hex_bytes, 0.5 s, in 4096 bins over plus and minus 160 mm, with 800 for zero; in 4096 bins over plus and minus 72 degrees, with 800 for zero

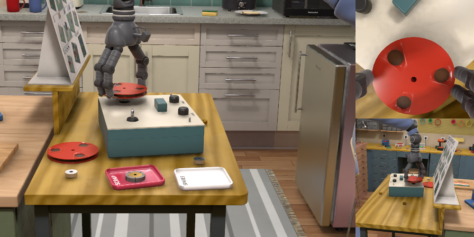R -140 385 1576, -1 100 -1, -63 -1 -78, 117, tips 0 -73 177, 15 67 178, -15 67 178. Base. Camera 512, 1 29 96, 100 -2 0

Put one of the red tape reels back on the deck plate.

7FE7FF888800800800541800800800800800800800800800800800800
